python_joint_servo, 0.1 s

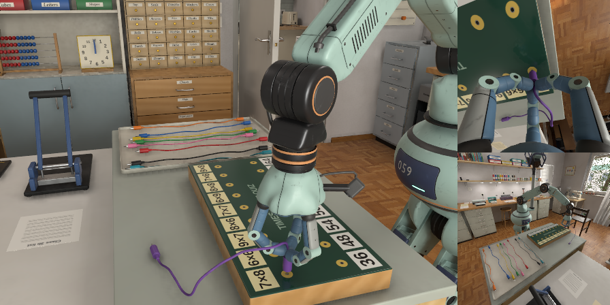R joints -27 52 68 -4 54 -16, 554 291 77, 1 0 -100, 71 71 0, 2, tips 0 -10 132, 9 6 132, -7 2 130. Torso joints 302. Base. Camera 766 736 436, -25 -90 -37, -96 26 0
arm.servo_j([-0.476, 0.911, 1.193, -0.066, 0.941, -0.275])
arm.gripper.move(0.002)
arm.move_thumb(0.000, -0.010, 0.132)
arm.move_index(0.009, 0.006, 0.132)
arm.move_middle(-0.007, 0.002, 0.130)
torso.move(0.302)
base.move(0.000, 0.000, 0.000)

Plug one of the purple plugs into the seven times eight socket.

arm.servo_j([-0.474, 0.914, 1.199, -0.067, 0.931, -0.277])
arm.gripper.move(0.000)
arm.move_thumb(0.000, -0.006, 0.130)
arm.move_index(0.003, 0.002, 0.128)
arm.move_middle(-0.002, 0.001, 0.128)
